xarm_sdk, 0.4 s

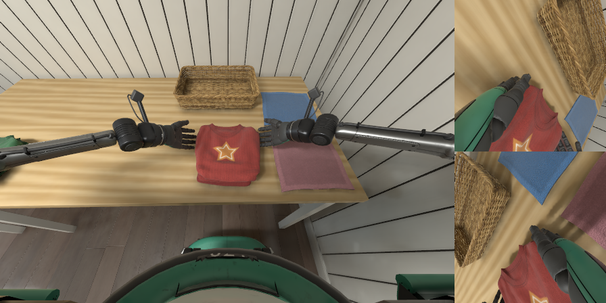R 499 -85 112, 25 96 -16, 51 -26 -82, 29, tips 55 104 74, 27 144 97, 4 153 102, -18 144 97, -40 123 86. L 485 85 116, 27 -95 -16, -52 -28 81, 30, tips 55 -104 74, 27 -144 97, 5 -153 102, -18 -145 97, -39 -123 85. Base. Head 0 49. Camera 124 0 499, 57 0 -82, 0 -100 0
right.set_servo_cartesian([499.4, -85.2, 112.4, -100.7, -33.6, -8.4])
right.set_gripper_position(260)
right.move_thumb(55.4, 103.9, 74.3)
right.move_index(27.0, 143.7, 97.0)
right.move_middle(4.2, 153.0, 102.2)
right.move_ring(-18.0, 144.4, 97.4)
right.move_little(-39.9, 122.7, 85.8)
left.set_servo_cartesian([485.2, 84.9, 115.7, 101.4, -34.8, 9.3])
left.set_gripper_position(262)
left.move_thumb(55.4, -103.9, 74.2)
left.move_index(27.1, -143.7, 96.6)
left.move_middle(4.7, -153.2, 101.8)
left.move_ring(-17.8, -145.3, 97.0)
left.move_little(-39.5, -122.8, 85.2)
base.move(0.0, 0.0, 0.0)
head.move(-0.1, 48.7)

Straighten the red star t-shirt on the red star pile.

right.set_servo_cartesian([499.1, -78.9, 113.6, -101.3, -33.7, -8.2])
right.set_gripper_position(262)
right.move_thumb(55.5, 103.8, 74.9)
right.move_index(27.1, 143.7, 97.1)
right.move_middle(4.1, 153.7, 101.5)
right.move_ring(-17.9, 143.9, 97.6)
right.move_little(-39.9, 124.7, 83.8)
left.set_servo_cartesian([484.3, 79.8, 116.1, 102.0, -34.8, 8.9])
left.set_gripper_position(263)
left.move_thumb(55.7, -103.5, 74.9)
left.move_index(27.2, -143.7, 96.6)
left.move_middle(4.8, -153.4, 101.5)
left.move_ring(-17.4, -144.3, 97.0)
left.move_little(-39.4, -122.8, 85.2)
base.move(0.0, 0.2, 0.0)
head.move(-0.1, 48.6)
